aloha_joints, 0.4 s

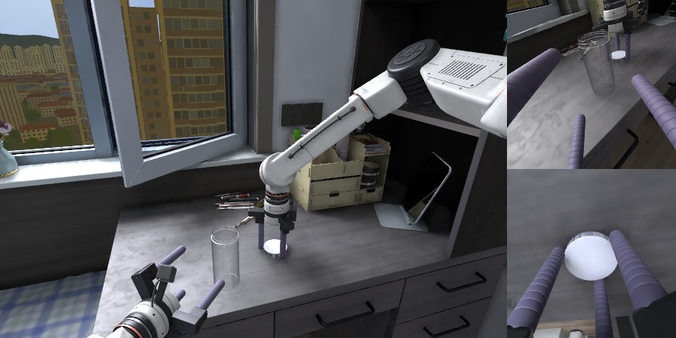R joints 111 61 32 96 -67 -58 -130, 547 -455 13, 0 0 -100, -13 -99 0, 68. L joints 70 27 72 85 37 -29 45, 602 -158 115, 14 -98 -14, -99 -14 -2, 105. Torso joints 756. Camera 264 207 550, 44 -82 -37, -88 -47 0
[1.229, 0.463, 1.261, 1.476, 0.644, -0.505, 0.777, 0.91, 1.937, 1.073, 0.553, 1.675, -1.170, -1.018, -2.275, 0.58, 0.756]

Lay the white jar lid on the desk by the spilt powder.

[1.228, 0.463, 1.261, 1.476, 0.644, -0.505, 0.777, 0.91, 1.934, 1.072, 0.555, 1.672, -1.166, -1.017, -2.279, 0.76, 0.756]
